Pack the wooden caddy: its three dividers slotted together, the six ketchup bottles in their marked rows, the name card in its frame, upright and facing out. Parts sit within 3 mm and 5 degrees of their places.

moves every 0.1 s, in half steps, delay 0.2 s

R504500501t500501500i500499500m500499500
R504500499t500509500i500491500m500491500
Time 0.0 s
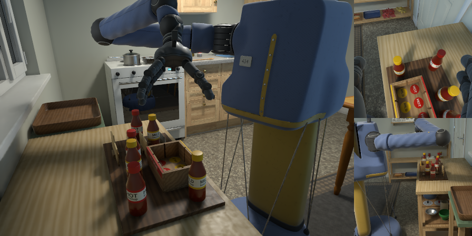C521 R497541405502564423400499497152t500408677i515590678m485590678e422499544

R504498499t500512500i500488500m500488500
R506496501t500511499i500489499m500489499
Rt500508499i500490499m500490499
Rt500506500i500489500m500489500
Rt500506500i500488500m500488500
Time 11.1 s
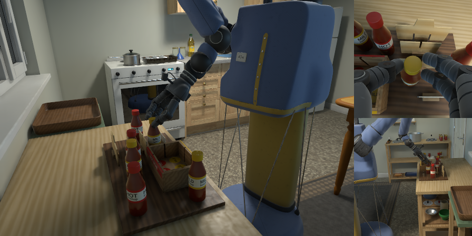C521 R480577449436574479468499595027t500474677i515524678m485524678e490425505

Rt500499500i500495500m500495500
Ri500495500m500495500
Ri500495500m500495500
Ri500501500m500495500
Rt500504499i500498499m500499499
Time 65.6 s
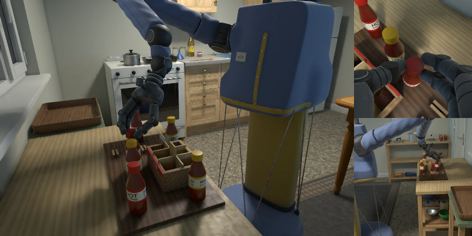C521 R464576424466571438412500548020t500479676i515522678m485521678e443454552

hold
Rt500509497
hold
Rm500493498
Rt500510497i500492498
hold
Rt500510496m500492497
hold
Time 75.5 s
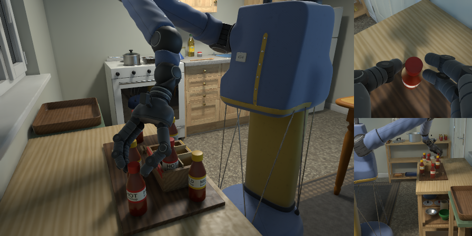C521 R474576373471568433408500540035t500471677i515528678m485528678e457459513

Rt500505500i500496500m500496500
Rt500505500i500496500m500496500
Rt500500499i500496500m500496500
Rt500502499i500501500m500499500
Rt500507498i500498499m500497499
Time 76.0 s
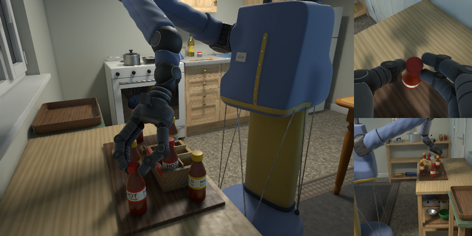C521 R474575373471568433408500540023t500477677i515523678m485523678e457459513

Rt500512496i500495498m500495498
Rt500513495i500491497m500492497
Rt500512496m500491497
hold
hold
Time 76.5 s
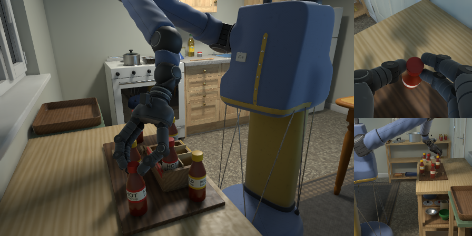C521 R474576373471568433408500540020t500479676i515522677m485522678e457459513

R504488501t500511496
R505474505
R509450510
R510430516
R513416520
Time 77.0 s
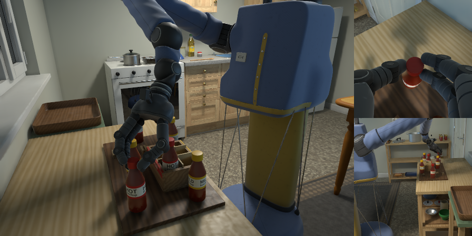C521 R474570374471568433408500540020t500479676i515522677m485522678e458455515

R514410525e500454549
R516412531e501452555
R522418540e498456558
R523434554e493464563
R528444565e490468568
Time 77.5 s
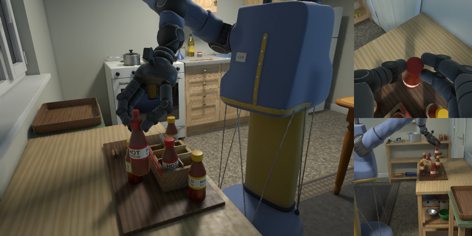C521 R478547383471568433408500540020t500479676i515522677m485522678e461439527

R535456576e487474573
R538464581e487476575
R536474582e487482573
R534482574e485488567
R529504559e479504550
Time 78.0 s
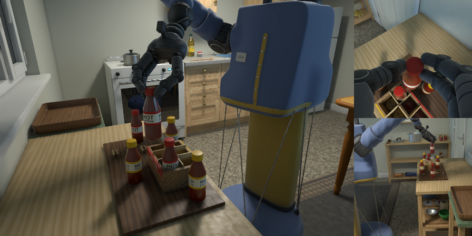C521 R485535401470568433408500540020t500479676i515522677m485522678e462430540

R522530542e474520527
R512554524e467536510
R506562509e465544498
R505552503e467544498
R504534501e470534505
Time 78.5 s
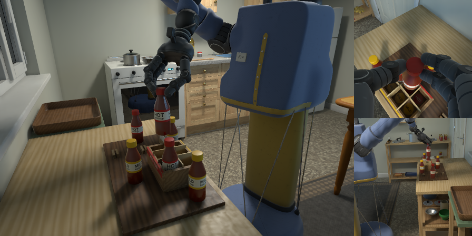C521 R490544414471568433408500540020t500479676i515522677m485522678e460430545

R504516501e476526512
R506504499500498500500e478520520
hold
hold
R504502499
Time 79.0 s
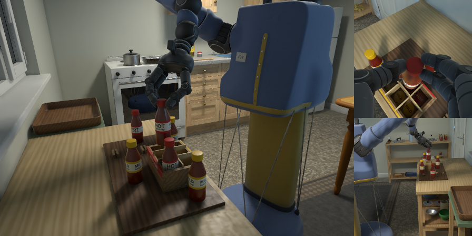C521 R490548414471568433408500539020t500479676i515522677m485522678e459432543

R504508499502500500500
R506518499504500501500
R506528499504502501500
R506540499504502501500
R504548499502500501500
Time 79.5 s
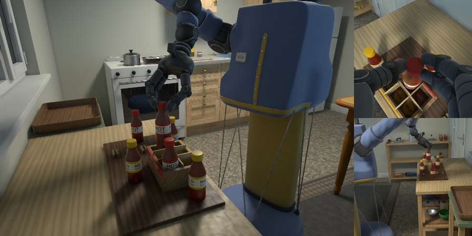C521 R490551414471570434408499539020t500479676i515522677m485522678e459433542

R504554501e470546495
R504556501e470548495
R504552501e470548497
R504548501e469548499
R504536501e472540505
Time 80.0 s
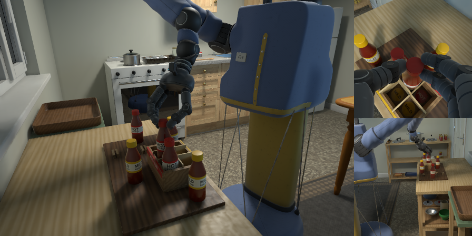C521 R490565414471570435408498540020t500479676i515522677m485522678e457440534

R504526501
R504514501i500492498m500490497
R504506501
R504504499
R504502499
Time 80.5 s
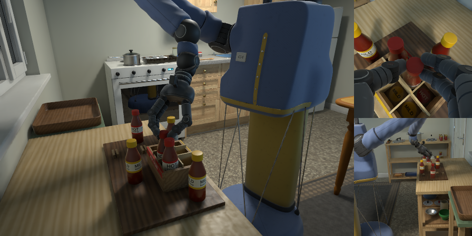C521 R490573414471570435408498540020t500479676i515522677m485522678e455446530

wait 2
Rt500508497i500494498m500493497
Rt500503499i500498499m500498499
Rt500499500i500501500m500501500
Rt500498500i500502500m500502500
Rt500497500i500503500m500503500
Rt500496500i500504500m500504500
Rt500494500i500505500m500505500
Ri500502500m500505500
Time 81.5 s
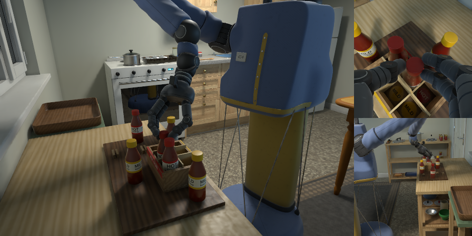C521 R491573414471570435408498540026t500476677i515525678m485525678e454447530

Rm500503500
Rm500500501
Rm500498500
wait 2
R504488499
R502472501
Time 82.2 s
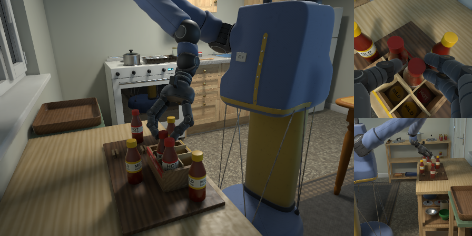C521 R491573414471570435408498540035t500471677i515528678m485528678e455447530

R500456510500504500500
R495448522502506500500
R485454541501506498500e487480573
R473466560501508498500e478484590
R467482578502508500500
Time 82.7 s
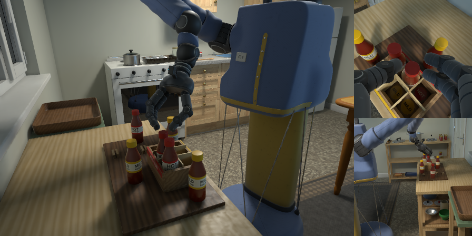C521 R489565416469571436409498542035t500471677i515528678m485528678e456441535

R463490587502508500500
R462494591501510498500e462516616
R461496594502510500500e467518619
R462496591502510500500e468522623
R464496591502510500500e469528627
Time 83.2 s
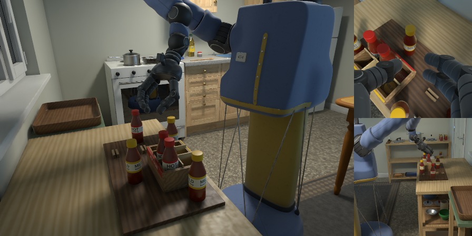C521 R479559438466572439412500548035t500471677i515528678m485528678e452436559

R462500591502510500500e472536630
R463506587502508500500
R467516578502508500500e460580623
R473524566502508500500e458590609
R481524548504506499500
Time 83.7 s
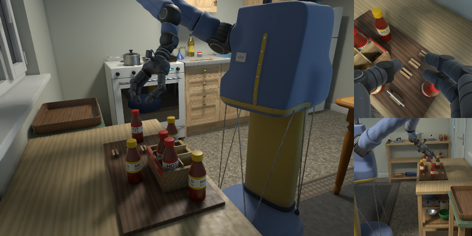C521 R467559464462572442417500555035t500471677i515528678m485528678e448440588

R492516527502504500500
R500508510
R503504503
hold
R504500499
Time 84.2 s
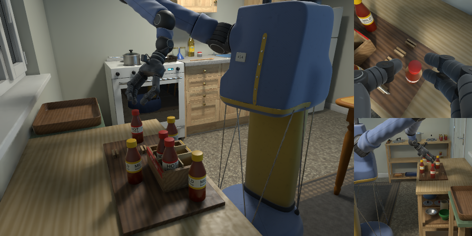C521 R462564476460573445419500559035t500471677i515528678m485528678e443450601

R503500497
R501508494
R496518493
R492530492
R491540490
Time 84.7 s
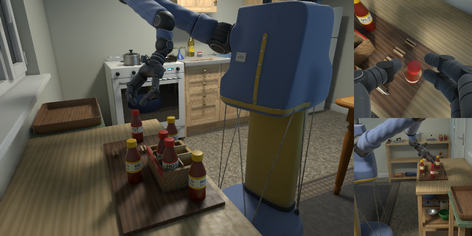C521 R461566475460573445419500559035t500471677i515528678m485528678e442452601

R496540493
R503534497e477562524
R506522499e478564530
R506514499e483558531
Re490544533
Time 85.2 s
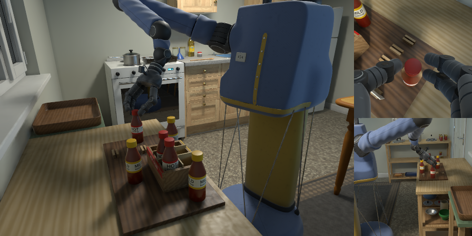C521 R459575474460573445419500559035t500471677i515528678m485528678e437462598

hold
hold
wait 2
Rt500504500i500497500m500496500
Rt500505500i500496500m500495500
Rt500505500m500495500
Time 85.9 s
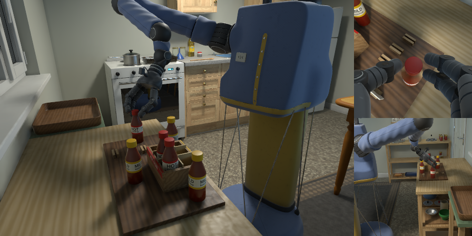C521 R459575474460573445419500559035t500471677i515528678m485528678e437464599

Rt500505500i500496500m500495500
Rt500499500i500496500m500495500
Rt500499500i500496500m500495500
Ri500496501m500501500
Ri500496501m500501500
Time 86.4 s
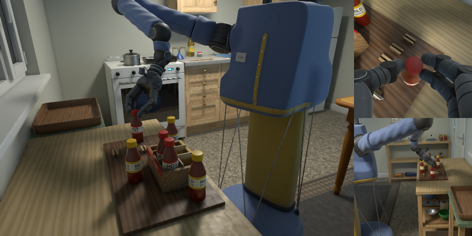C521 R459576474460573445419500559024t500474677i515521678m485520678e437464599

Ri500499500
Rt500505499i500498499m500495499
Rt500509497i500495497m500492498
Rt500506498i500496498m500495498
Rt500506498i500496498m500495498
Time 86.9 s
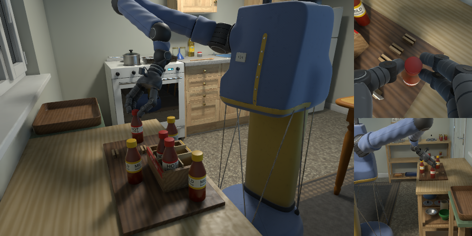C521 R459576474460573445419500559022t500476677i515520678m485520678e437464599

Rt500507498i500495498m500494498
Ri500494498
Rt500508497m500493498
Ri500494498
R506498499
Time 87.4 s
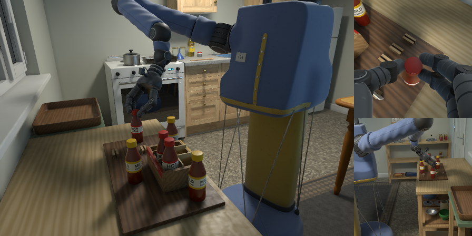C521 R459576474460573445419500559020t500476676i515519677m485519678e437464599

R510492491t500508497i500493498
R514482480500498500500m500492498
R524470461500494500500t500510497i500492498
R535458442500492500500t500511496i500492497m500491497e505482476
R544452428500490500500e510474454
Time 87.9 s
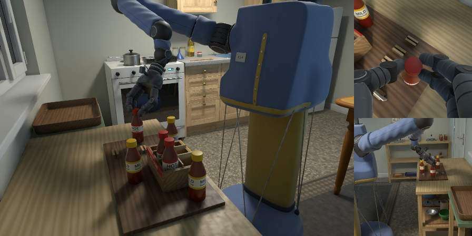C521 R461572469461573444418500557020t500477676i515519678m485519678e437461594

R550452418500488500500e509476453
R551452414500488500500e509482451
R550452416498488500500e508488457
R548454418498488500500e509490459
R550454416500488500500e509490459
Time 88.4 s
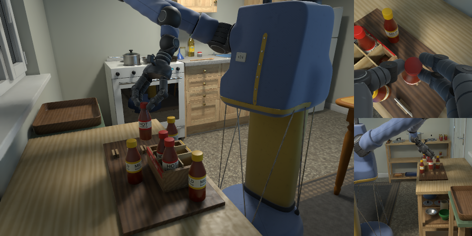C521 R472561450466573441413500550019t500477676i515519677m485519678e442450577

R547458421500488500500e508496465
R541462432498490500500e505500476
R530470452498494500500
R522482470498496500500
R511492485
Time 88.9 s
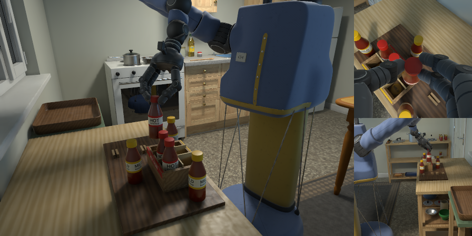C521 R484549428472573438409499541019t500477676i515519677m485519678e449441558

R505496497500498500500
hold
hold
R506504499
R504510499501500498500
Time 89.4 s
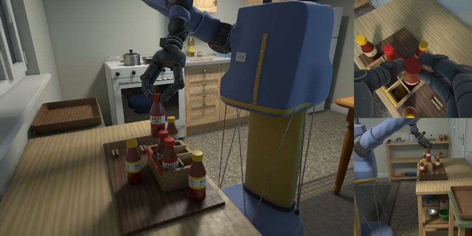C521 R485548427473573437408500539019t500477676i515519677m485519678e449441557

R504518499503500497500
R502528500505500497500
R502540500
R504548499502500500500e476542502
R504554499e475544500
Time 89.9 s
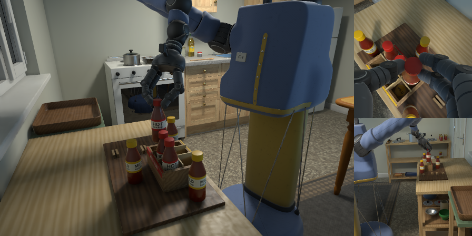C521 R485554426475576440408501539019t500477676i515519677m485519678e447445554

R504556499e471552501
R504554501e472554505
R504550501e473550507
R504536501
R504524501
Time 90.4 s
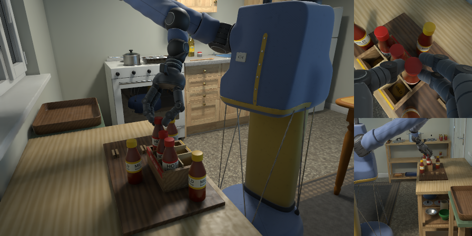C521 R485568426475576440408501539019t500477676i515519677m485519678e445452550

R504516501
R504508499
hold
hold
R504500501
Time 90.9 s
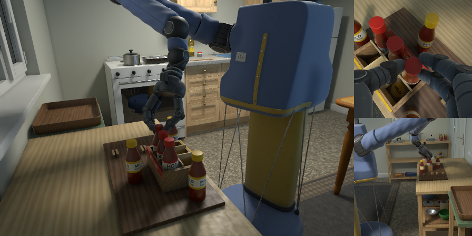C521 R485573426475576440408501539019t500477676i515519677m485519678e443456547

hold
hold
hold
R504500499
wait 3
R504500499t500505499i500496499m500495499
R504502499t500501500i500499500m500499500
Rt500499500i500501500m500502500
Rt500497500i500503500m500503500
Rt500496500i500504500m500504500
Rt500495500i500507500m500507500
Rt500498500i500507500
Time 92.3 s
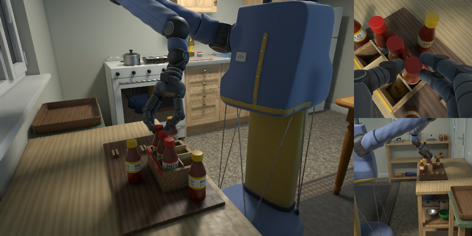C521 R485574426475576440408501539023t500475677i515521678m485521678e443457547

Rt500499500i500504500
hold
hold
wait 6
R504490499
R504476499
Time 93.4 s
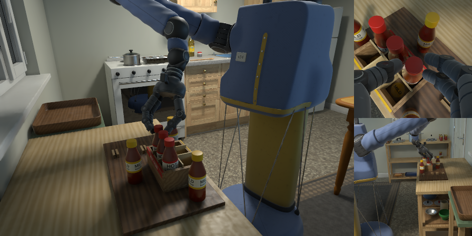C521 R485574426475576440408501539034t500471677i515528678m485528678e443457547

R501458498
R498448492500502500500e501480537
R489450480498506500500
R478460468497510503500
R466480453495514505500
